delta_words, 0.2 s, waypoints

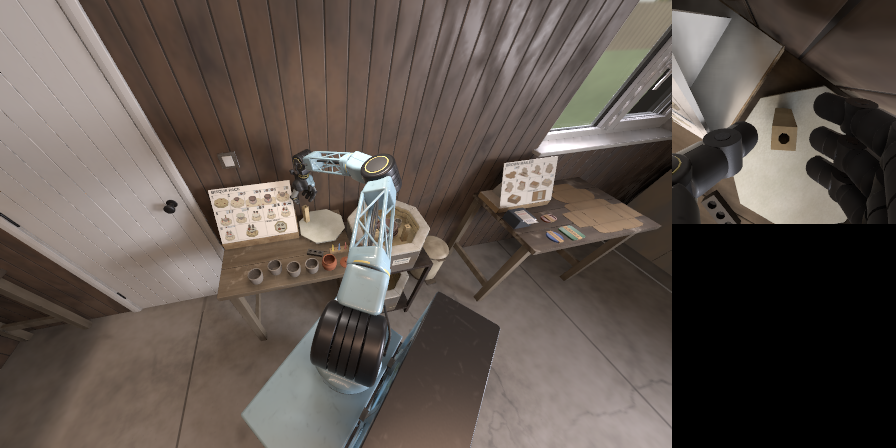R -193 825 1000, -14 98 16, 72 -1 70, 43, tips 0 -34 176, 30 32 178, 0 32 178, -30 32 178. Base. Head -52 46. Camera 1031, 0 72 69, 100 0 0

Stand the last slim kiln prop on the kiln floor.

R right 10 down 20 near 10 cw 1 open 1t500499500i500500500m500500500r500500500 B500500500 E503500
